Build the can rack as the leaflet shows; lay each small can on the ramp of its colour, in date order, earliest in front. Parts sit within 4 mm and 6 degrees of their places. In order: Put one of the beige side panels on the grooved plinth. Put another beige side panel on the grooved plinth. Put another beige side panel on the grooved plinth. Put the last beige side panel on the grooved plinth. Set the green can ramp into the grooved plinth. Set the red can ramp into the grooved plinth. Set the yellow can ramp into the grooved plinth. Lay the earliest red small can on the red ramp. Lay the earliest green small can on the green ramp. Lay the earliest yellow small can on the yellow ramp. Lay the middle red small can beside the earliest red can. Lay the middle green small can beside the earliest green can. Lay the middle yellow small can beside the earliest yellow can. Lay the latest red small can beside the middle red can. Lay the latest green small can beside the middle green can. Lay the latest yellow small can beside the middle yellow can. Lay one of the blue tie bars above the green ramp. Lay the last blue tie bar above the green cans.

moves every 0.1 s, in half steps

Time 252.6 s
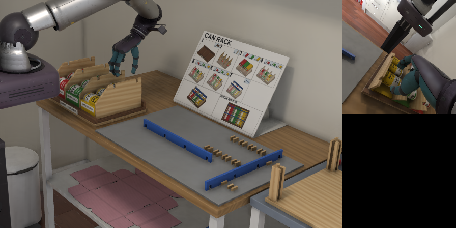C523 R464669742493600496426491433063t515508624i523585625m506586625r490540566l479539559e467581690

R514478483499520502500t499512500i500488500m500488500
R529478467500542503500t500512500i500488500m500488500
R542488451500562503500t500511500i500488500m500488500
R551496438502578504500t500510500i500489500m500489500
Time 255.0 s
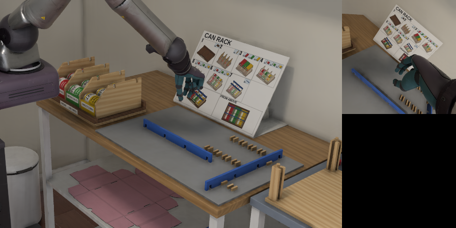C523 R519666680495599516562491578020t515529624i524564625m506564625r490540566l479539560e452557617

R550498442492582509500
R547498445492578509500
R547498445492578509500
R547498445491576511500
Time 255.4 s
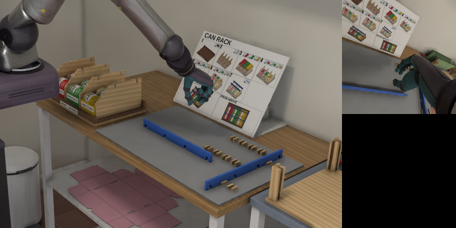C523 R527667670495599514592499540020t515529624i524564625m506564625r490540566l479539560e451551626

R547498445491578511500
R548498447491576511500
R550496445491578511500e517498686
R550494445491576511500e517522692
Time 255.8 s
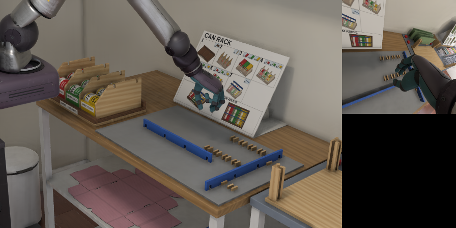C523 R536667660494599512600507495020t515529624i524564625m506564625r490540566l479539560e453547651

R550494445490576512500e520548689
R551496444490576512500
R554500441490576512500
R562518434490568512500
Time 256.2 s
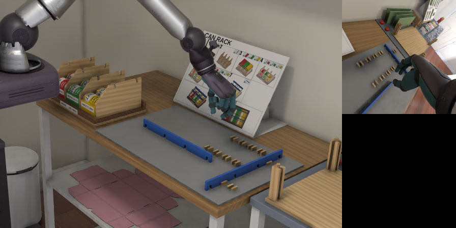C523 R545667650492599511586513451020t515529624i524564625m506564625r490540566l479539560e457558680

R568540427491558511500
R569566422493540508500
R565582421496524505500
R558586426
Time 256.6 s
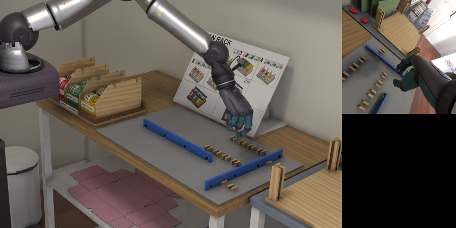C523 R557678637489599510572515432020t515529624i524564625m506564625r490540566l479539560e469579685

R552584434
R543568447
R530550462
R515528479
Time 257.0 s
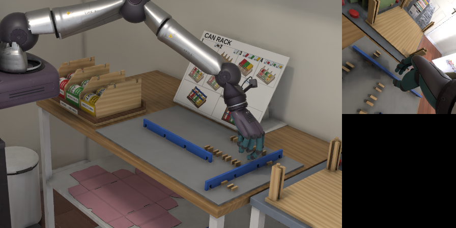C523 R565690628489599510571515432020t515529624i524564625m506564625r490540566l479539560e476594675

R505512491
hold
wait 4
R497496503
hold
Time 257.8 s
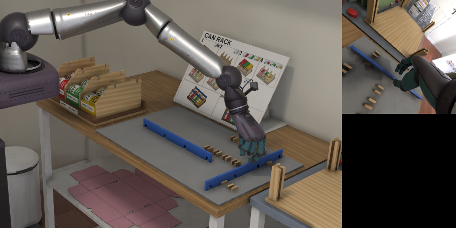C523 R565691627490599510572514432020t515529624i524564625m506564625r490540566l479539560e477595673

hold
hold
R497510500
R497524500
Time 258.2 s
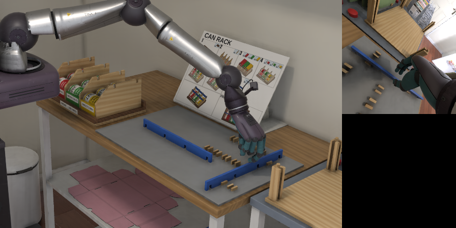C523 R565692628490599510572514432020t515529624i524564625m506564625r490540566l479539560e477596673

R496540499
R496548499
R496546499
R497538500
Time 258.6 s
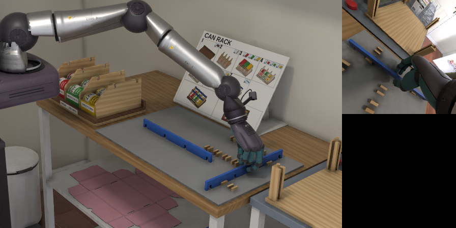C523 R565700627489599510572514432020t515529624i524564625m506564625r490540566l479539560e478601673

R499522502
hold
hold
hold
Rt500507500i498496500m498496501
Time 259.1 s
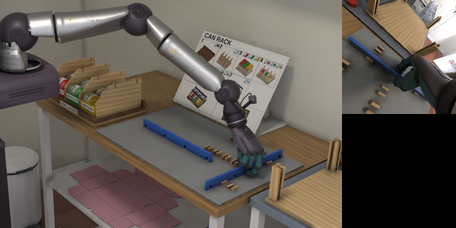C523 R565702628490599510572514432020t515529624i523564625m506564625r490540566l479539560e479603672

Rt500509500i498495500m498493498
Rt501510499i498495499m498493497
Rt501509499i499493499m500492497
Rt501509498i499493498m500493498
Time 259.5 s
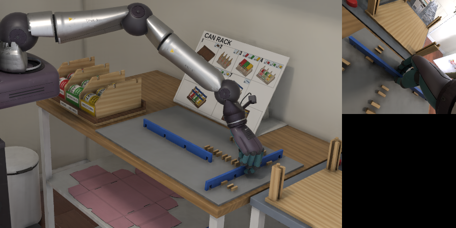C523 R565702628490599510572514432005t516537625i521558625m504556623r490540566l479539560e478603672

Rt502513496i500493498
Rt502517495i500492497m501493497
Rt501517494m501492495
Rt501518494
